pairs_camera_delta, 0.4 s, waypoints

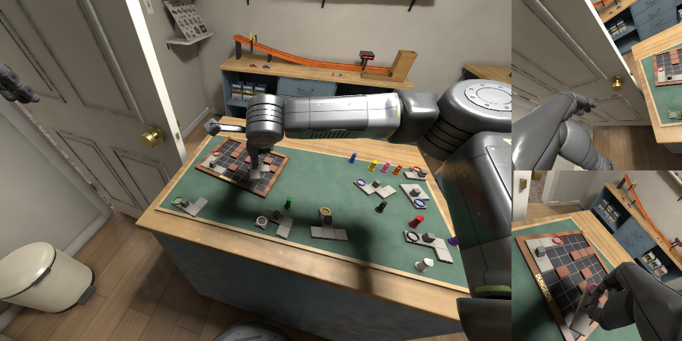R -3 -24 552, -1 71 70, -2 -70 71, 2, tips 15 36 124, 16 60 125, 7 45 62, -10 42 56, -22 42 51. L -374 -85 277, -1 71 70, 14 70 -70, 96, tips 15 12 123, 21 -106 124, 4 -106 125, -13 -107 122, -28 -104 102. Base. Camera 1329, 1 -71 -70

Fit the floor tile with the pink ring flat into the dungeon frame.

R: position x=+12 y=-16 z=+19 rotation rx=-0.3 ry=+12.3 rz=+12.2 grip=-2 thumb thumb_x=+1 thumb_y=+12 thumb_z=-4 index index_x=+1 index_y=-11 index_z=-3 middle middle_x=+0 middle_y=+0 middle_z=+0 ring ring_x=+0 ring_y=-1 ring_z=+0 little little_x=+0 little_y=+0 little_z=+0 | L: position x=+0 y=+0 z=+0 rotation rx=+0.1 ry=+0.1 rz=-0.1 | base forward=+0 left=+0 turn_left=+0.0
